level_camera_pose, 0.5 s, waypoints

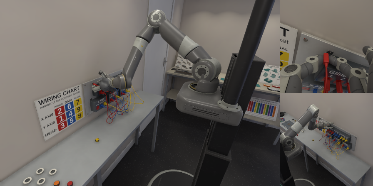R -290 395 980, -77 33 55, 43 -37 82, 8, tips 0 -18 175, 30 95 176, 0 13 177, -30 95 176. Base. Camera 1523, 2 41 91, 100 -6 0
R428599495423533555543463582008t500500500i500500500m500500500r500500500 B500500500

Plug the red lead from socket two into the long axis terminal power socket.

R430597493423533555543463582000t500518492i500507497m500475488r500506497
